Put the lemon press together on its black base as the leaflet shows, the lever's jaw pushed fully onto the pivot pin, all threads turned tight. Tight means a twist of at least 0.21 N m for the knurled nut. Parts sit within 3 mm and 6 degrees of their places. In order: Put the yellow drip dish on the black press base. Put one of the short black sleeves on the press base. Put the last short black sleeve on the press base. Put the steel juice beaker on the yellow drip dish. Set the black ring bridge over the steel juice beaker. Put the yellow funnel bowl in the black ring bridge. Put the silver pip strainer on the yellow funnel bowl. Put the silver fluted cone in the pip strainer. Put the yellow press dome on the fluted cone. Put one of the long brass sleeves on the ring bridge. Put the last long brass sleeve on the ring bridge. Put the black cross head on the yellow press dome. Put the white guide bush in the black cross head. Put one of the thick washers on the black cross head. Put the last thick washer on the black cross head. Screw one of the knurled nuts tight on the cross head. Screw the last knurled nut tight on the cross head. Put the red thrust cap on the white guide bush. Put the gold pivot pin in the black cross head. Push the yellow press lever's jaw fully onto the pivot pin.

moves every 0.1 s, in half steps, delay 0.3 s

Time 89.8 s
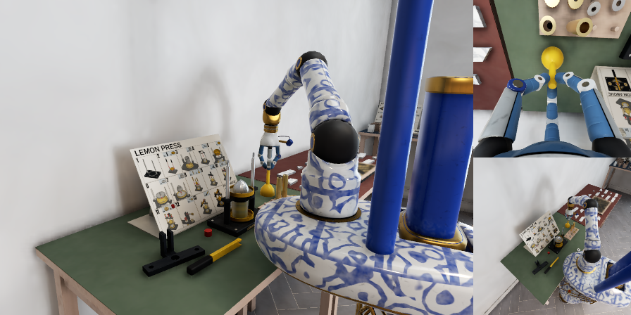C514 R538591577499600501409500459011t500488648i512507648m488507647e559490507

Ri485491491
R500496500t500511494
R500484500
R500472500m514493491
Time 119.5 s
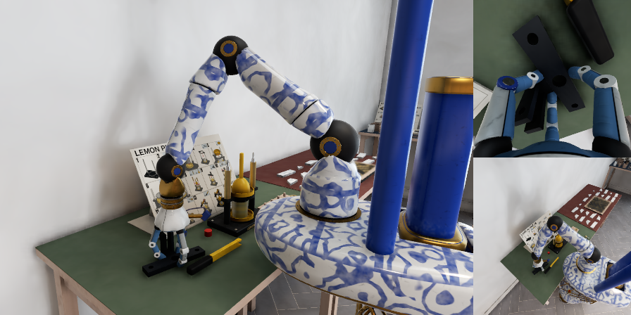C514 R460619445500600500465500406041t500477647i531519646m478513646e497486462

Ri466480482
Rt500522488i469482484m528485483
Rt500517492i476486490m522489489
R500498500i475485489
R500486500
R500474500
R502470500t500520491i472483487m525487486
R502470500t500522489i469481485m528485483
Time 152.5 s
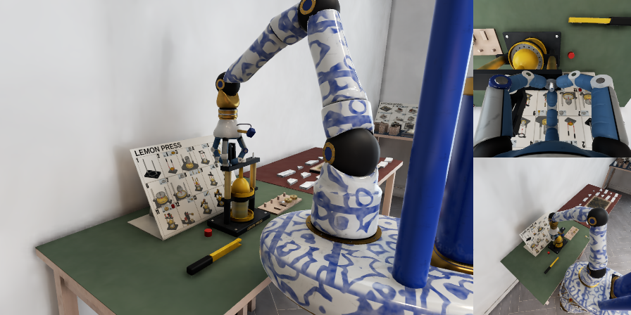C514 R495567494501600500407501464019t500481632i515508632m485508632e547461449

R548438554500492500500e528496500
R567470577500490500500
R577498591498488500500
R579512591500488500500
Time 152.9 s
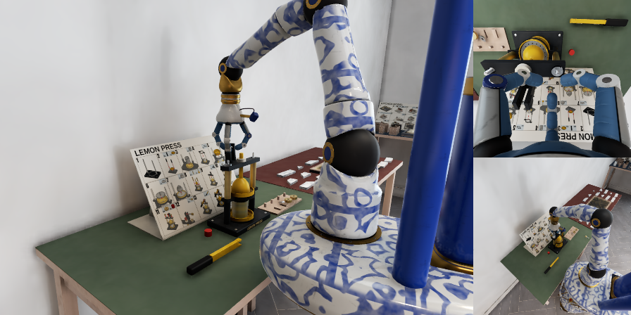C514 R498554497501600500407501462031t500475632i521511632m480512632e550458444

R577518591502488500500
R577520591502488500500
R579520591502488500500
R579522591502488500500
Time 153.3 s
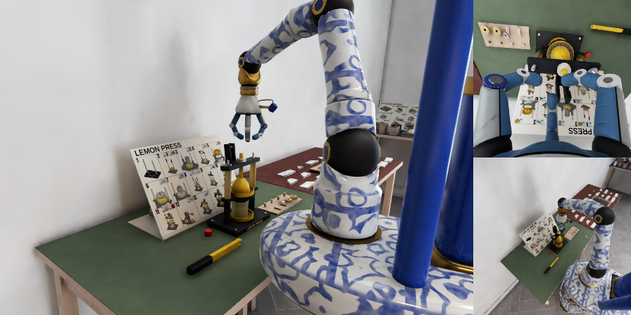C514 R514551515500600499411500455033t500475632i521512633m479512632e556461451

R576532586502488498500
R569550581502490498500
R551576562502492500500
R536598542502494500500
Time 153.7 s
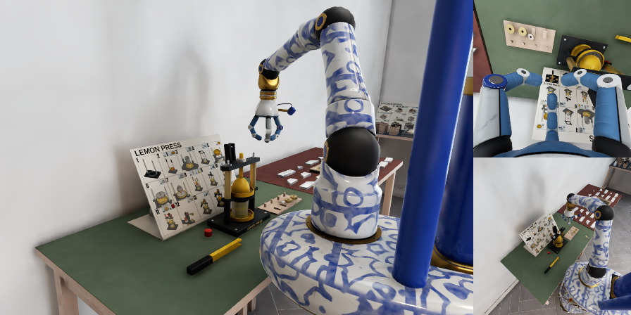C514 R531555535500600499416499446033t500475632i521512633m479512632e562469463

R517612523e514550543
R505620509
R500622502
R496620499
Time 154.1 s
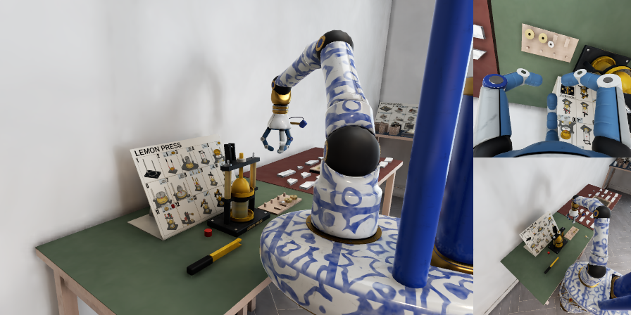C514 R543571549500600499419499441033t500475632i521512633m479512632e566480476

R496612499
R498600500
R500574500
R498548500
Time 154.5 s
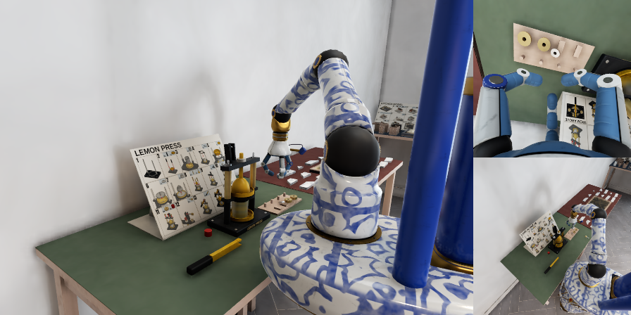C514 R544597550500600500419500441033t500475632i521512633m479512632e567492484

R498522498
R500506498
hold
hold
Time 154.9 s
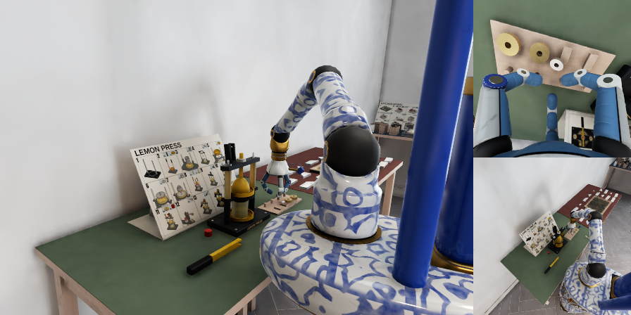C514 R544614550500600500419500441033t500475632i521512633m479512632e566501489

hold
R502496498494484499500
R507492495488466498500
R511488492480448499500
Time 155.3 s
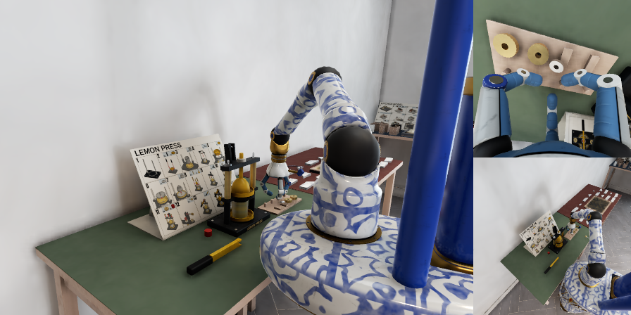C514 R544615550500600500419500441033t500475632i521512633m479512632e566502489

R516486488472434500500
R518486489469428503500
R516488490471432508500
R509506491479454505500
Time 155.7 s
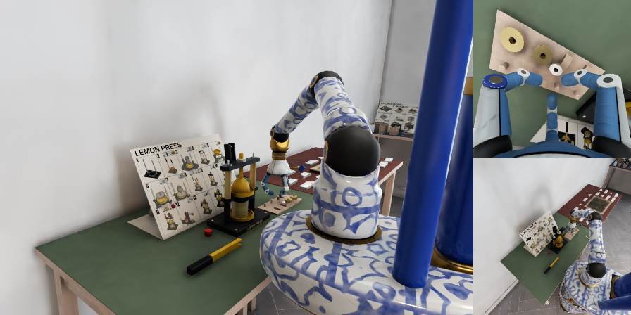C514 R546613548502599489440493420033t500475632i521512633m479512632e567505490

R505522495490478502500
R500518498
hold
hold
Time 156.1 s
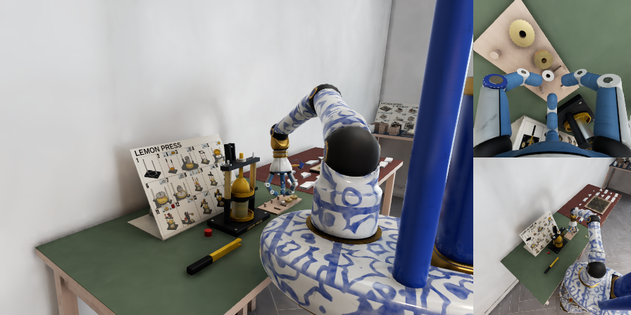C514 R549613546506596473478475406033t500475632i521512633m479512632e568514493

hold
hold
R498518500500502500500
R498534502500504500500
R498526502
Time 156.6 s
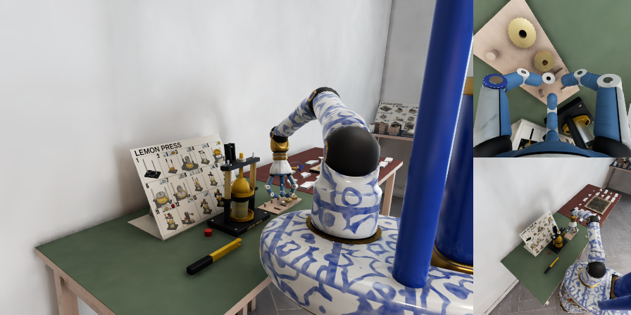C514 R549614545506596472479474406033t500475632i521512633m479512632e568516494

hold
R500500500
hold
Rt500504500i498499500m502499500
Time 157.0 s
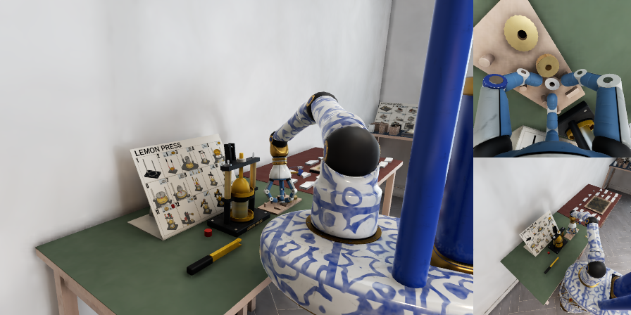C514 R548619546506596472478474406033t500475632i521512633m479512632e567520495

Rt500506500i496498500m504498500
Ri496498500m504498500
Rt500504500i496498500m504497500
Rt500503500i496498500m504497500
Rt500503500i496498500m504497500
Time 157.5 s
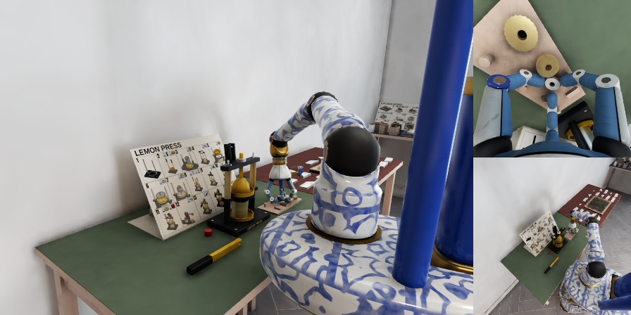C514 R548619546506596472478474406026t500479632i519511633m481511632e567520495

Rt500503500i496498500m504498500
Rt500504500i496497500m504498500
Rt500504500i500500499m500500499
Rt500504500i500500499m500501499
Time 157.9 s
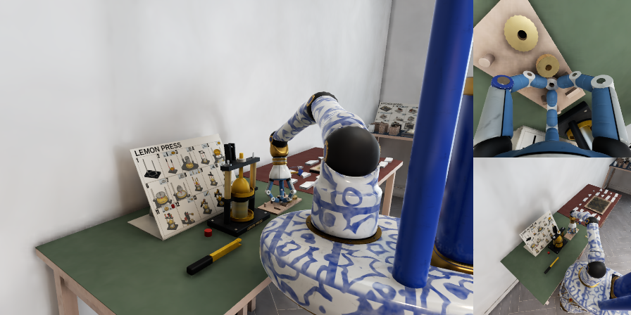C514 R548619546506596472478474406017t500483632i515508633m486508633e567520495

Rt500504500m500501499
Rt500504500
Rt500504500
Rt500500499i498499499m502499499
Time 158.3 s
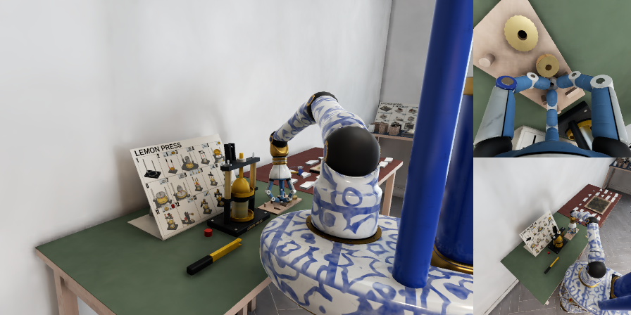C514 R548619546506596472478474406013t500488632i515508633m486508633e567520495

Rt500501498i495497497m505497497
Rt500499499i496498498m503498498
Rt500499500i497499499
Rt500500501i498499499m502499499
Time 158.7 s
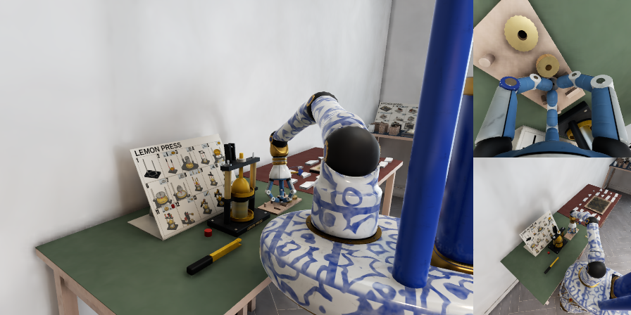C514 R548619546506596472478474406011t500491632i515508632m486508632e567520495

hold
hold
Rt500499501i499500500m501500500
Rt500493501i503502500m497502500
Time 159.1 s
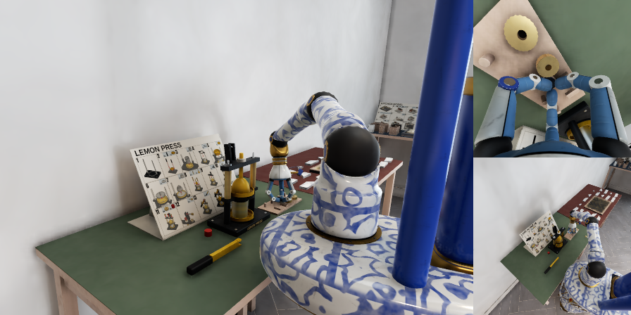C514 R548619546506596472478474406008t500491631i512507631m488507631e567520495

Rt500486503i508505501m492505501
Rt500485502i509505501m491505501
Rt500487501
Rt500491501m497502501
Rt500494501
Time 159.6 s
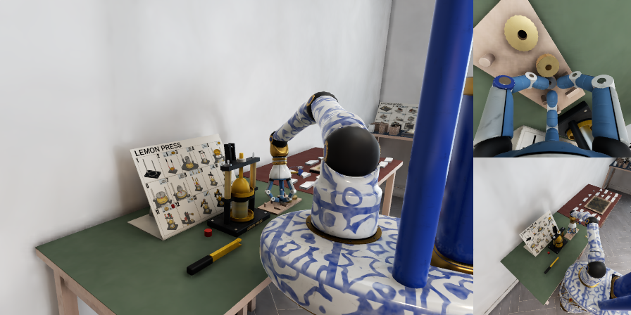C514 R548619546506596472478474406020t500483632i517509632m484510632e567520495

Rt500501500
hold
Rt500503500
hold
hold
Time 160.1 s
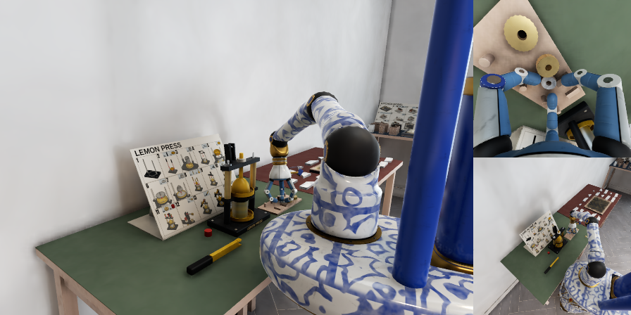C514 R548619546506596472478474406034t500472633i521512632m479512633e567520495

R500488500
R500478500
R500476500
R500480500
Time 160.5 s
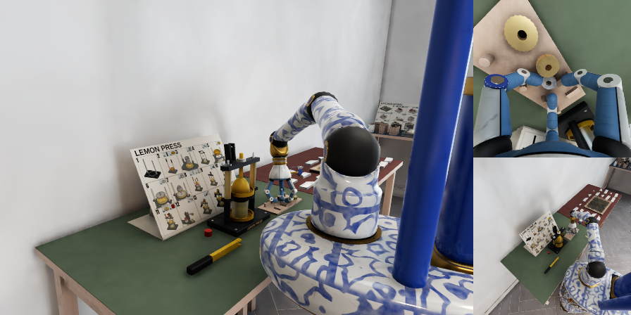C514 R548619546506596472478474406032t500475633i521512632m479512633e567520495

R500488500
hold
hold
R496488489502506502500t500497500i503502500m497501500
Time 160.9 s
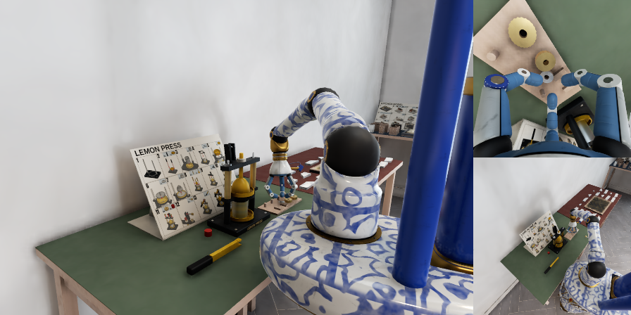C514 R548614546506596473478474406032t500475633i521512632m479512633e567517494

R491474478505514507500t500492501i507504501m492504501
R486460470508524511500t500489505i512507508m488507508
R485458465508528513500t500484513i514508514m486509514
R488482472506520511500t500486511i512507511m488507511
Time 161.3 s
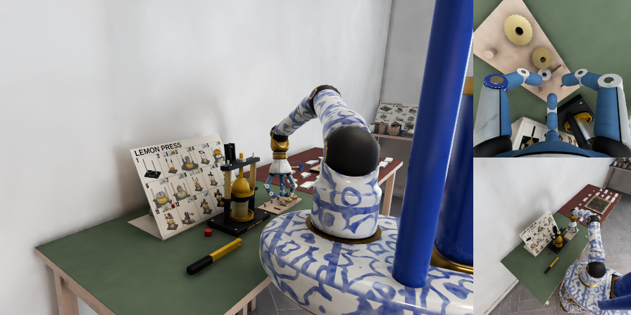C514 R547613544504596473475475406036t500474633i523513632m478513633e568515494

R494506485503510507500t500491507
R497512495
Rt500499500
hold
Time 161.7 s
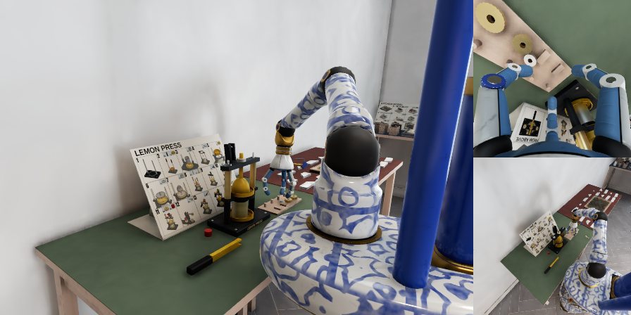C514 R544607538492598479462478410072t500456645i539522646m461522646e575502488

hold
hold
R502512500500502500500
R502524500
R500524500
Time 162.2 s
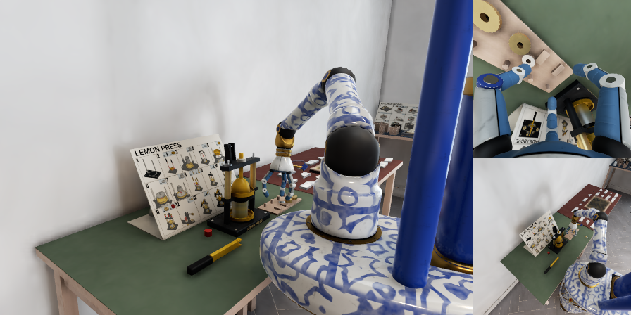C514 R544608538492597479461478411075t500454646i540523646m460523646e575502488

R500518500
R498514502
R495510505
R489510506
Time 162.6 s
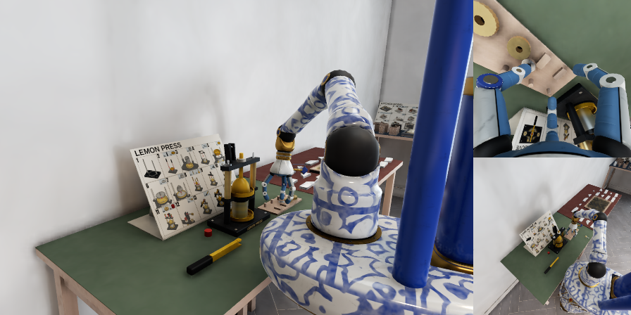C514 R544612538491597479461477411075t500454646i540523646m460523646e575504489

R485508508
R483506507498500502500
R483506507t500499501
R484502510
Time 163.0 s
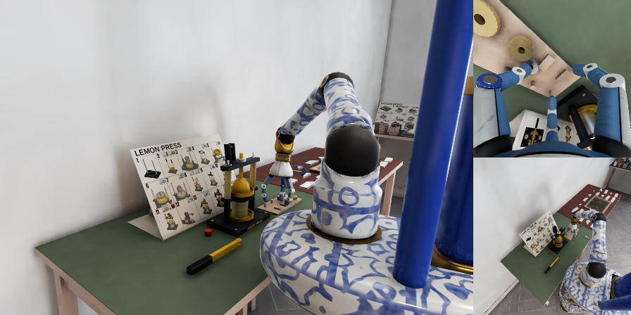C514 R544614539492598480460479411075t500455646i540523646m460523646e574506490

R484498510
R485498508
R487500508
R491500505
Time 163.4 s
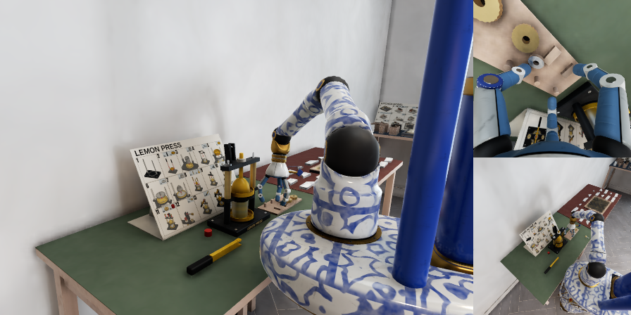C514 R540615541491597479460477411075t500454647i540523646m460523646e572509491

R496498501
R500486502
R500474502
R500470500
